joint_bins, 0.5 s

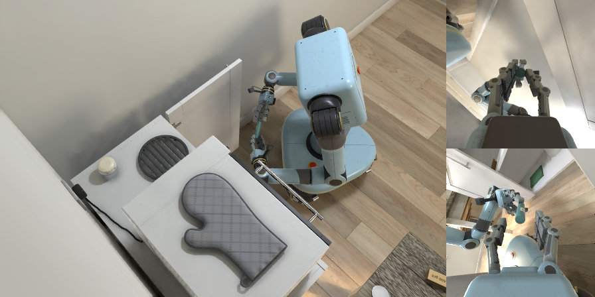R joints -6 1 124 -107 77 -26, 346 -33 416, 23 93 -30, 45 -37 -81, 56. L joints 5 7 108 87 -82 56, 367 50 391, 8 -98 -17, 86 -2 51, 20. Torso joints 20. Camera 473 1041 2005, 3 -50 -87, -100 -3 -1

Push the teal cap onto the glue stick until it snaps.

111 168 140 159 102 129 137 158 156 153 92 119 151 0 128
